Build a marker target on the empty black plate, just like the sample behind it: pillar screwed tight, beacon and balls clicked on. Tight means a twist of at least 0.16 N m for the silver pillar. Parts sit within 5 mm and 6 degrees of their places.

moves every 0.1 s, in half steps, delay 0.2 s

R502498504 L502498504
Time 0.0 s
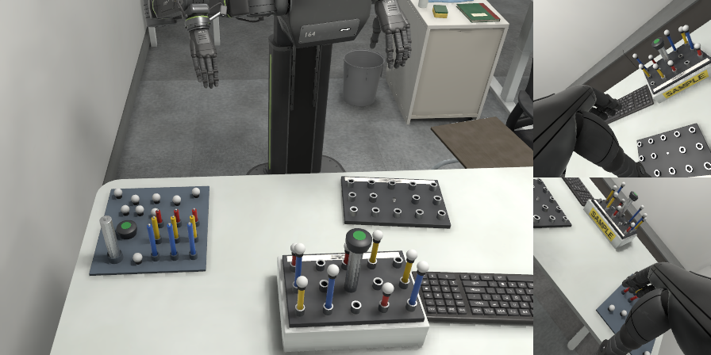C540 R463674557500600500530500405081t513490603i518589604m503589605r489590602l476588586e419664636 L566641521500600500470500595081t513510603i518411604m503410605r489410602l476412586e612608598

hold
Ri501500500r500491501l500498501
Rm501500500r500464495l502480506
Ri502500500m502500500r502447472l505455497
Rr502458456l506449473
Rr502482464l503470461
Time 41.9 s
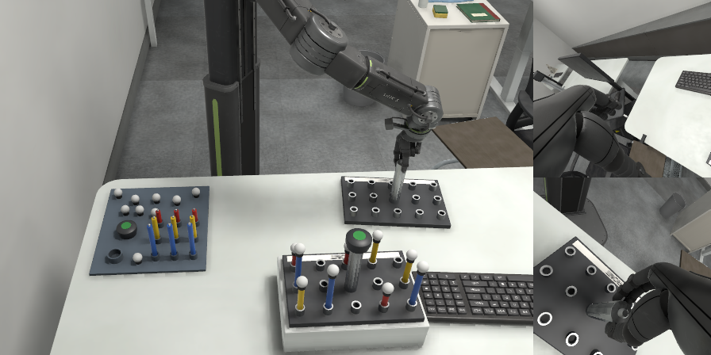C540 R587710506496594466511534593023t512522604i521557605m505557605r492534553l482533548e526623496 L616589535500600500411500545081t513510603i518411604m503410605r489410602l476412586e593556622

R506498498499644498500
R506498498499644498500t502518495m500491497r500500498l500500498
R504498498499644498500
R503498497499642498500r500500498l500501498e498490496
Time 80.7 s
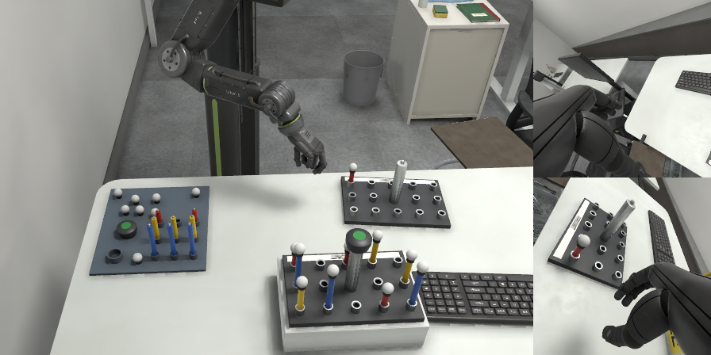C540 R524712507493600502590507458034t512516605i520563606m506563605r492534556l482533550e446662555 L616589535500600500411500545081t513510603i518411604m503410605r489410602l476412586e593556622

R361526488497524497500
R361528494497524497500
R360530501497524499500
R362530507497526499500
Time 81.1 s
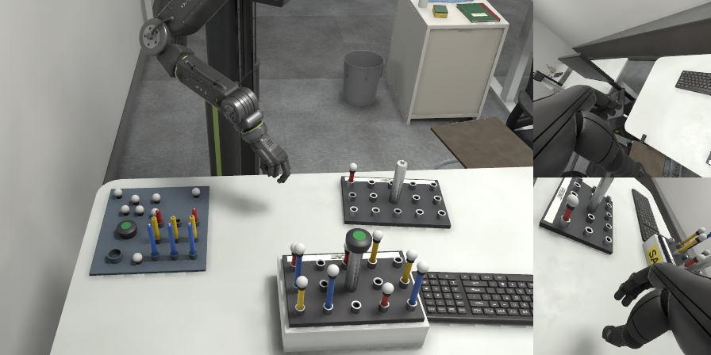C540 R502716504496600502584505445034t512516605i520563606m506563605r492534556l482533550e434652563 L615589535500600500411500545081t513510603i518411604m503410605r489410602l476412586e593556622

R363532515497526499500
R364534521497526497500e461434527
R364534527497524497500e472444531
R366536531497524497500e490466543
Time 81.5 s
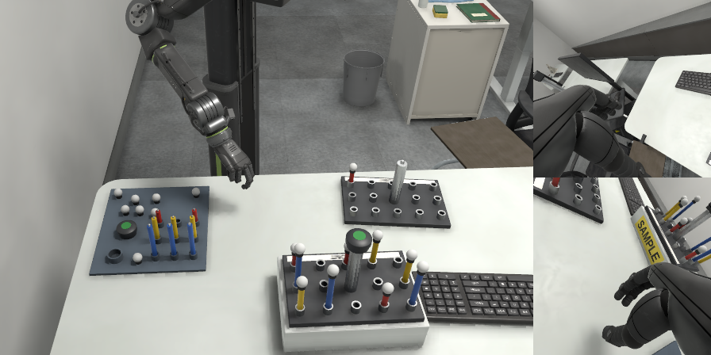C540 R481722505498600502575503434034t512516605i520563606m506563605r492534556l482533550e426641569 L616589535500600500411500545081t513510603i518411604m503410605r489410602l476412586e593556622

R377538533497524499500e503486550
R396536532497522499500e510498546
R430526524e508500529
hold
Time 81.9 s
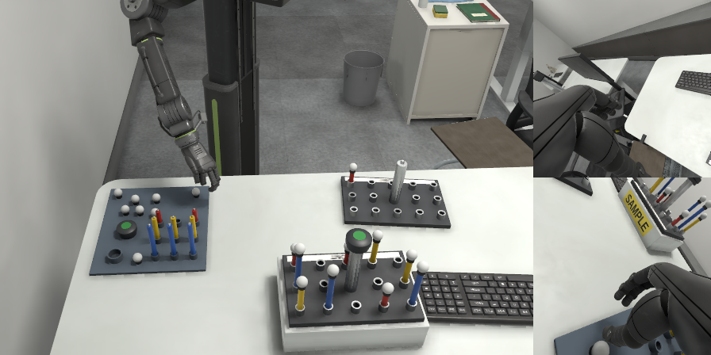C540 R460728509500600501566501425034t512516605i520563606m506563605r492534556l482533550e423634575 L615589535500600500411500545081t513510603i518411604m503410605r489410602l476412586e593556622

hold
hold
hold
hold
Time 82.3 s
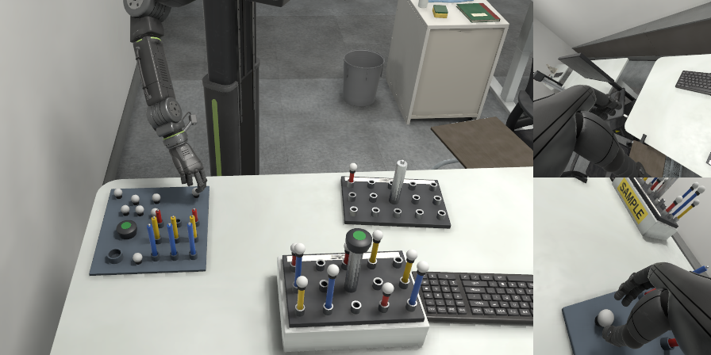C540 R453730511500600500562500422034t512516605i520563606m506563605r492534556l482533550e424634579 L615589535500600500411500545081t513510603i518411604m503410605r489410602l476412586e593556622

R500520504
R502536504t500503500i500497500m500497500
R502538504t500509500i500491500m500492500
R501528502t500512500i500487500m500488500
Rt500505500i500495500m500496500
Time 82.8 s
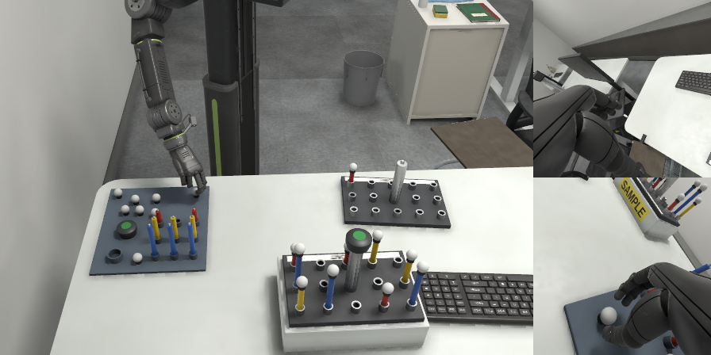C540 R453733511500600500562500422032t512517605i520562606m506562605r492534556l482533550e425636578 L615589535500600500411500545081t513510603i518411604m503410605r489410602l476412586e593556622

R499506503t501506498i500497499m499498499r500500499l500500499
Rt501511496i499496498m499497498r500500497l500500498
Rt502515495i499493497m499494497
Rt501513496m500494498l501500498
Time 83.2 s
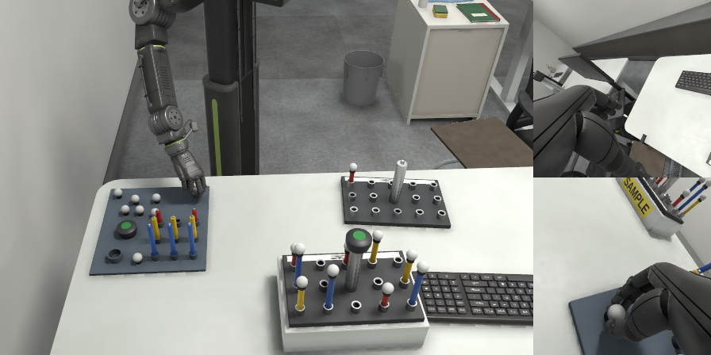C540 R454736511500600500563500422017t512525605i520553606m505554605r492534555l482533550e426639578 L616589535500600500411500545081t513510603i518411604m503410605r489410602l476412586e593556622

R500496500i499493498m500494498r500500498l501500498
R501478487r500500498
R504458468r500500498l500500498
R505442444r500500498l500500498
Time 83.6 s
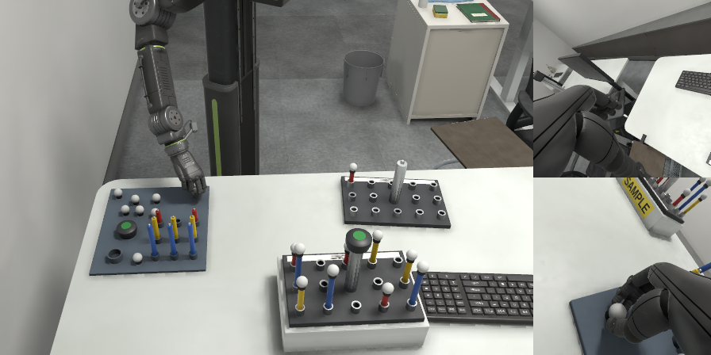C540 R454736511500600500562500422014t513526604i520553605m505554604r492534552l483533547e426639578 L615589535500600500411500545081t513510603i518411604m503410605r489410602l476412586e593556622

R508436423
R510436409r500500498l500500498e492500460
R511440405e513530473
R510452409e527550482
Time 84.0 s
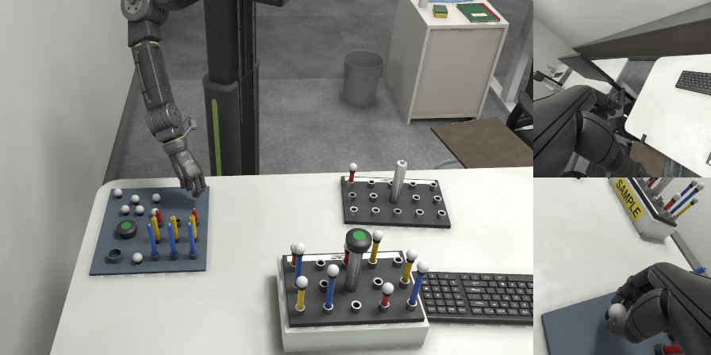C540 R454729504500600500562500422014t513526604i520553605m505553604r492533550l482533545e422635572 L615589535500600500411500545081t513510603i518411604m503410605r489410602l476412586e593556622

R506466420e533556480
R503480445r500501499l500501499e526542483
hold
hold
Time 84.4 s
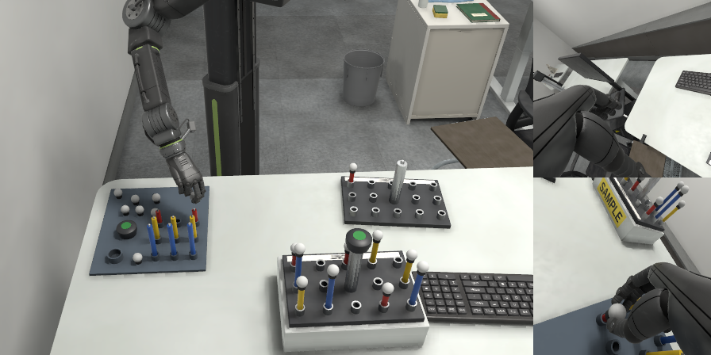C540 R456721489500600501563500422014t513526604i520553605m505553604r492533549l482533544e425640568 L616589535500600500411500545081t513510603i518411604m503410605r489410602l476412586e593556622

hold
Rt500513496r499501499l500501500
hold
R501502502
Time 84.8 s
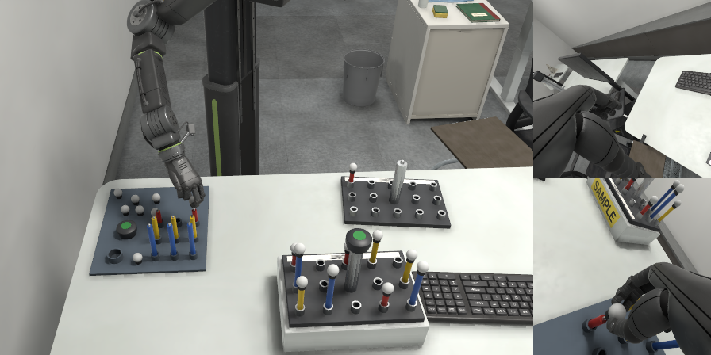C540 R456720485500600500562500422014t513526604i520553605m505553604r492534548l482534543e427643567 L615589535500600500411500545081t513510603i518411604m503410605r489410602l476412586e593556622

R500510504
R500516504
R500520504
R499518503
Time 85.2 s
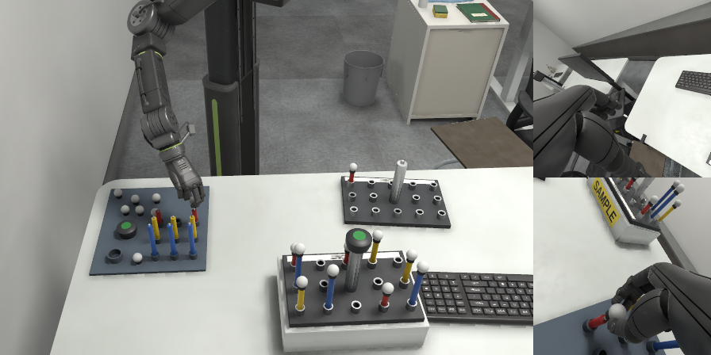C540 R456720485500600500562500422014t512526604i520552605m505553604r491535547l482535543e427644567 L616589535500600500411500545081t513510603i518411604m503410605r489410602l476412586e593556622

R499516503
R499512503
hold
R499500503
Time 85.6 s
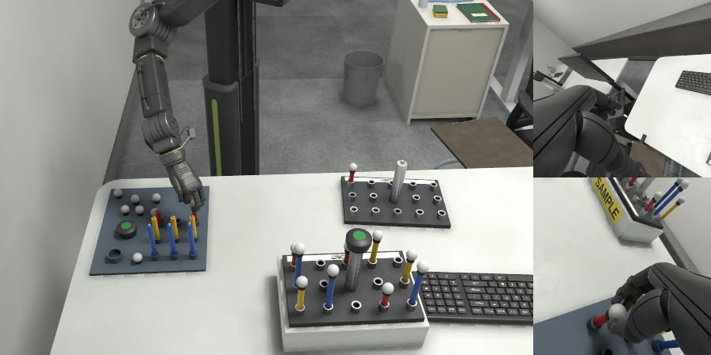C540 R456724485500600500562500422014t512526604i520552605m505553604r491535547l482535543e428645566 L616589535500600500411500545081t513510603i518411604m503410605r489410602l476412586e593556622

R499488503
R499468503
R499444503
R499440503
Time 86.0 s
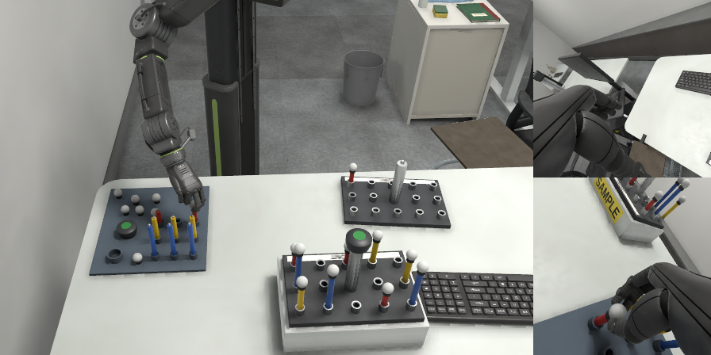C540 R456724485500600500562500422014t511526604i520552605m505553605r491535547l482535543e428645566 L616589535500600500411500545081t513510603i518411604m503410605r489410602l476412586e593556622

R499456503t502513496r500501500
hold
hold
hold
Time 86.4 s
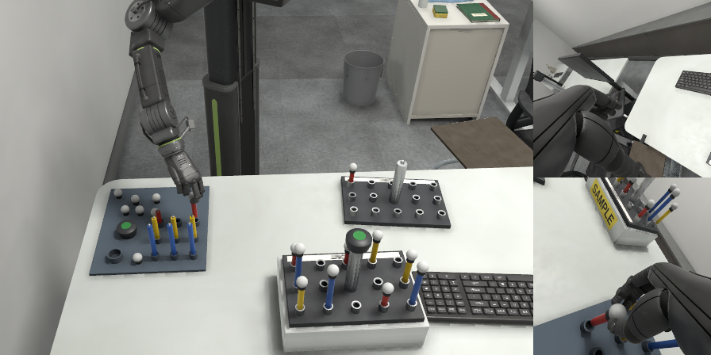C540 R456716485500600500562500422014t511526604i520552605m505554605r491535547l482535543e425641568 L616589535500600500411500545081t513510603i518411604m503410605r489410602l476412586e593556622

R501498502
hold
hold
R499498503
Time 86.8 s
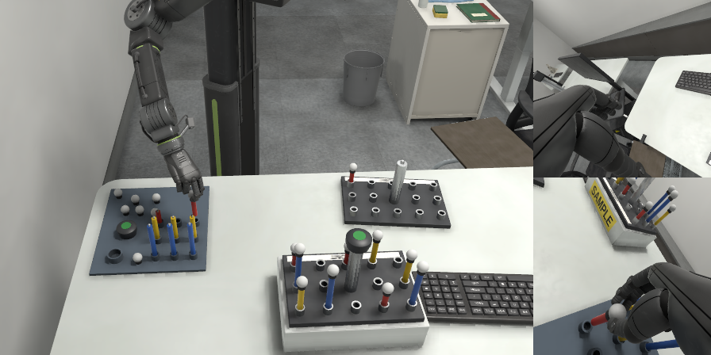C540 R456715485500600500562500422014t512526604i520552605m505554605r491536547l482535543e425641568 L615589535500600500411500545081t513510603i518411604m503410605r489410602l476412586e593556622

R503496503500498500500
R531490511500488500500
R564482519500478500500
R600478528500466500500e509516496
R623476536501458502500e521530494
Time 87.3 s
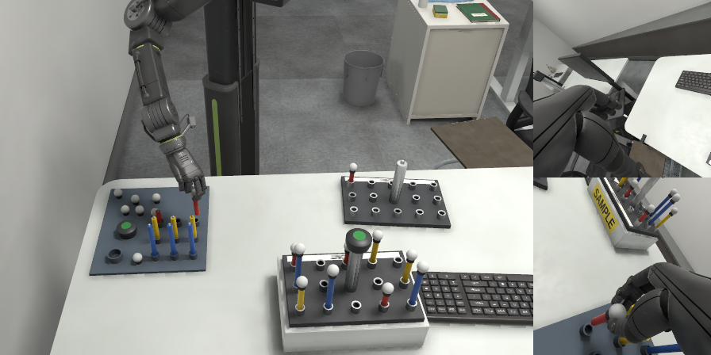C540 R459714486500600500565500424014t512526604i520552605m505554605r491536547l482535543e425641568 L615589535500600500411500545081t513510603i518411604m503410605r489410602l476412586e593556622

R637478539503454501500e524534484
R641480539503452501500e521532468
R643482539502450499500
R642484541502450499500
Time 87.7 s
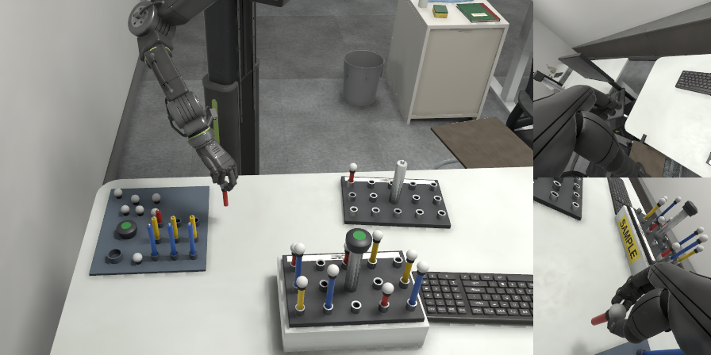C540 R478711491499600501580502440014t512527604i520552605m505554605r491536547l482535543e427644567 L616589536500600500411500545081t513510603i518411604m503410605r489410602l476412586e593556622

R642486541502450499500
R642486541501452502500
R644486541501452502500
R644488541501450502500t503512496i498493498e553534403
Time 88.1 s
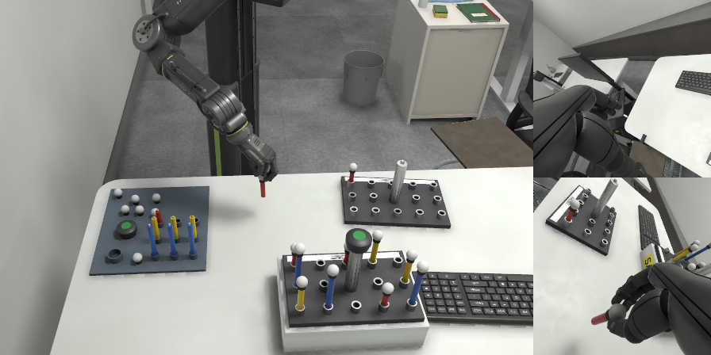C540 R504709498497600501595503468014t512527604i520552605m505554605r491536547l482535543e432650556 L615589535500600500411500545081t513510603i518411604m503410605r489410602l476412586e593556622

R644488541502450499500
R642490541502450499500
R642492541503452501500
R642494541501452502500
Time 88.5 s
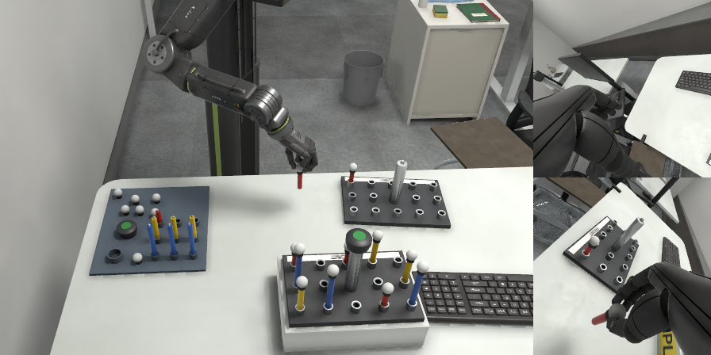C540 R524708503496600501600504491014t513527604i519553605m505553604r491536547l482535543e439655544 L616589535500600500411500545081t513510603i518411604m503410605r489410602l476412586e593556622

R642496541501452502500
R642500541500450500500e634534437
R644502541500450500500t500512496i499492497m501495498e644528445
R645506542500450500500e649516446
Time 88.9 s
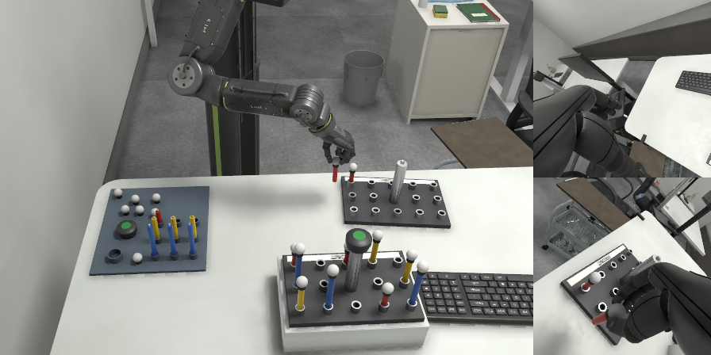C540 R547707509494600500598506518014t513527604i519553605m505553604r491536547l482535543e455661530 L616589535500600500411500545081t513510603i518411604m503410605r489410602l476412586e593556622

R645510542500450500500e651498442
R639520538500452500500e653492457
R621534533500456500500
R598544527498460501500
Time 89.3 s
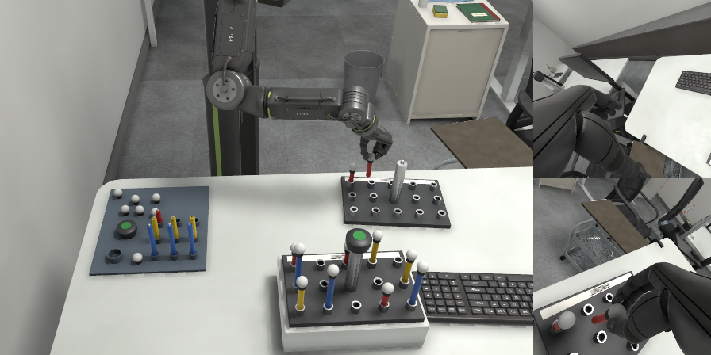C540 R573710517493600499588506547014t512526604i520552605m506553604r491536547l482535543e485664519 L616589535500600500411500545081t513510603i518411604m503410605r489410602l476412586e593556622

R562534520497472499500
R531520513
hold
hold
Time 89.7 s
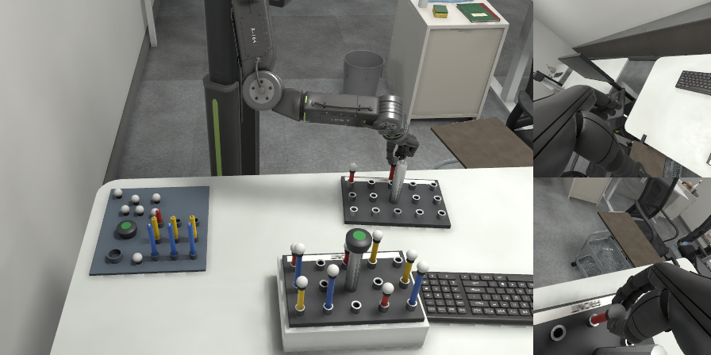C540 R586716520493600497578507562014t512526604i520552605m506553604r491536547l482535543e500663519 L616589535500600500411500545081t513510603i518411604m503410605r489410602l476412586e593556622

hold
hold
R501498502
hold
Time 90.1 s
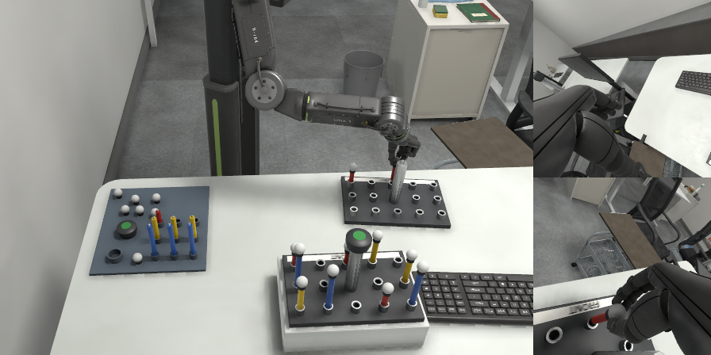C540 R586716520494600497578507562014t512526604i520552605m506553604r491536547l482535543e500663519 L615588535500600500411500545081t513510603i518411604m503410605r489410602l476412586e593556622

R498502501
R497504499
R497506499
R498508501
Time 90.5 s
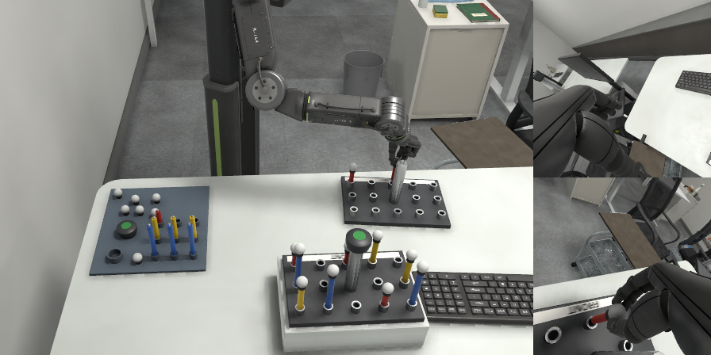C540 R587716520494600496578507562014t512526604i520552605m506553604r491536547l482535543e500663519 L616589535500600500411500545081t513510603i518411604m503410605r489410602l476412586e593556622

R498514501
R499520503
R499518503
hold
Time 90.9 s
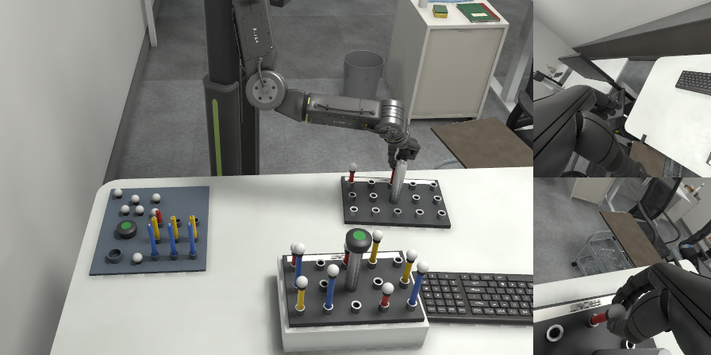C540 R586718519494600497578507562014t512526604i520552605m506553604r491536547l482535543e501663519 L616589535500600500411500545081t513510603i518411604m503410605r489410602l476412586e593556622

R499502503
hold
hold
R502508506495500504500
R503516507491500506500t501510498i499495499m500496499
